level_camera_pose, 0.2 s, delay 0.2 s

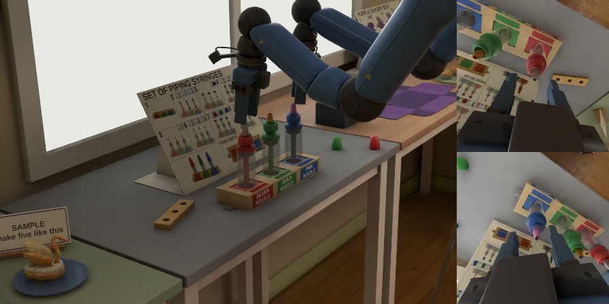R 169 477 1818, -9 100 3, 4 4 -100, 53. L 27 473 1644, -11 99 11, -43 5 -90, 53. Base. Camera 1554, -1 33 95, 100 3 0
R542619705491600503504504400053 L507618661489599511457505410053 B500500500

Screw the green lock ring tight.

R561625716490599505564510424053 L509616665488599512535515408053
